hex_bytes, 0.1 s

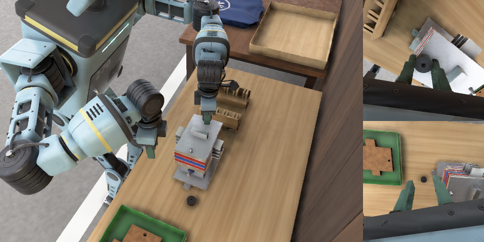R -99 733 515, -1 100 0, 12 0 99, 37. L 72 815 702, 1 100 0, -3 0 -100, 30. Base. Camera 1005, -2 77 64, 100 2 0

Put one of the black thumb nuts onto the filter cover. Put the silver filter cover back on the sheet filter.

800800800800800800AA88007FC8027FA7FAAAEE3D800800800
